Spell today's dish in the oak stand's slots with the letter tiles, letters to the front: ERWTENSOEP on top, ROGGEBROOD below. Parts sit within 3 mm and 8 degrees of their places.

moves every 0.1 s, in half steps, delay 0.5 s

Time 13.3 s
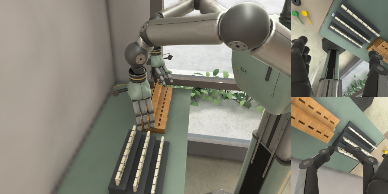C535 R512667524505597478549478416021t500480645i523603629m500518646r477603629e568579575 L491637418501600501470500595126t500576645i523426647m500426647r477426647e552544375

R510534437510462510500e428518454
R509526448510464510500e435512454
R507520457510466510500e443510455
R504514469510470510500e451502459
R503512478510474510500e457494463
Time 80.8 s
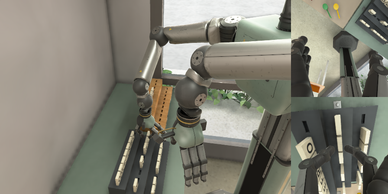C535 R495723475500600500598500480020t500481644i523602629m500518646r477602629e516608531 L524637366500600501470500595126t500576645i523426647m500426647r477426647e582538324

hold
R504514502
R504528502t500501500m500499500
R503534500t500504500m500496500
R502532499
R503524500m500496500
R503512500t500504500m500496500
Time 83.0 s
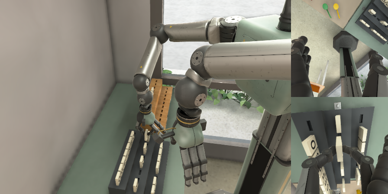C535 R495715476500600500598500480006t500487644i523593637m500511646r477593637e517604534 L524637366501600501470500595126t500576645i523426647m500426647r477426647e582538324

R515484606r500498501
R514486608
R513486603
R514486602
R515486606
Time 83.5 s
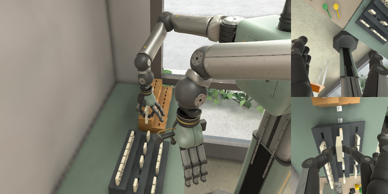C535 R497699492500600500598500480006t500487644i523583643m500511646r477583643e528595551 L524637366501600501470499595126t500576645i523426647m500426647r477426647e582538324

R516486608
R515486606
R515486604
R515486606
R513484603500500500500e544504512
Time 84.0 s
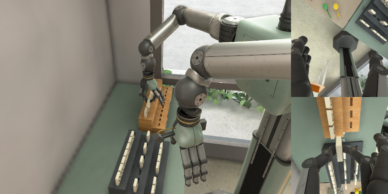C535 R499695519500600500598500480006t500487644i523578645m500511646r477581644e548593567 L524637366501600501470500595126t500576645i523426647m500426647r477426647e582538324

R514484605e539506508
R514486605e526504508
R513490603e516498505
R516504598e505500504
R514518585e494502502
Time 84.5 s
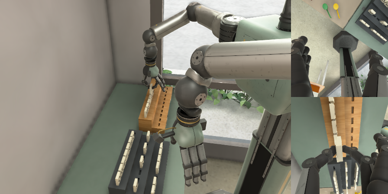C535 R503692551500600500598500480006t500487644i523578645m500511646r477581644e566591575 L524637366500600501470500595126t500576645i523426647m500426647r477426647e582538324

R509540558
R505558534
R504572515
R504574502
R504560499
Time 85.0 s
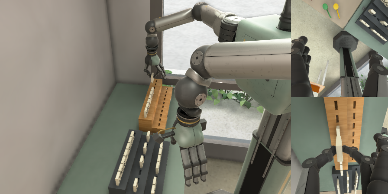C535 R506690580500600500598500480006t500487644i523578645m500511646r477581644e575592577 L524637366500600501470500595126t500576645i523426647m500426647r477426647e582538324

R504536499500500500500
R504516499
hold
hold
hold
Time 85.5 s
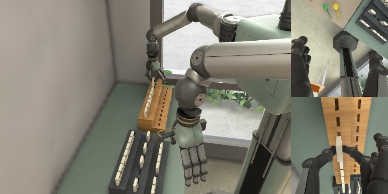C535 R507707589500600500598500480006t500487644i523578645m500511646r477581644e567593575 L524637366501600501470500595126t500576645i523426647m500426647r477426647e582538324

hold
hold
hold
R502498496
hold
